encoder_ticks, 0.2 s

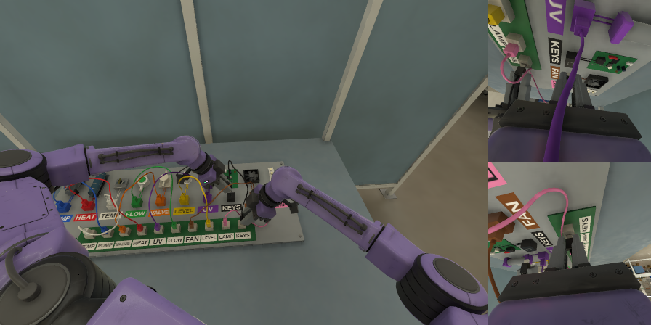R joints 69 -2 91 67 -63 -78 -37, 430 183 64, -25 43 -87, -86 -51 -1, 15. L joints 86 77 75 108 -64 -54 -23, 496 290 89, 25 -43 -87, 86 51 0, 15. Torso joints 738. Base. Camera 121 36 693, 61 30 -73, 45 -89 0
2836,2027,3086,2806,1335,1165,1632,15,3023,2928,2896,3279,1315,1434,1788,15,738,0,0,2048

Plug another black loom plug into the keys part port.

2835,2026,3086,2804,1335,1165,1631,0,3008,2915,2885,3265,1304,1463,1773,0,738,0,0,2048
